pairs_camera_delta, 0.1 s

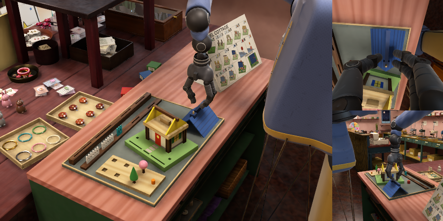R 137 -41 1786, 0 82 57, 86 29 -42, 26, tips 0 -26 178, 15 23 179, -15 23 179. Camera 1107, 0 -82 -57

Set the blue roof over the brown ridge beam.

position x=-1 y=+5 z=+4 grip=-10 thumb thumb_x=+0 thumb_y=+6 thumb_z=-2 index index_x=+0 index_y=-3 index_z=-1 middle middle_x=+0 middle_y=-4 middle_z=-1
